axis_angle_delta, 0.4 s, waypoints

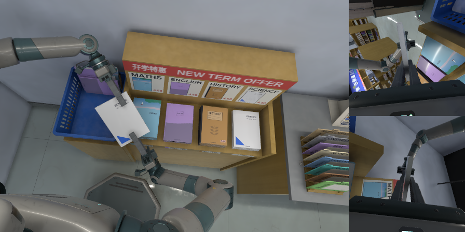R 417 -52 296, 54 61 58, -56 -27 79, 19. L 521 10 388, -54 -62 -58, 55 26 -79, 12. Base. Camera 194 -207 1248, 35 -1 -94, 21 -97 9

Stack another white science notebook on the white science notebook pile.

right position: 0.0 0.0 0.0; rotation: -0.72 -0.15 0.68 0.1; gripper: 0.0
left position: 0.0 0.0 0.1; rotation: -0.31 0.95 0.03 0.3; gripper: 3.0
base: 0.0 0.0 0.0
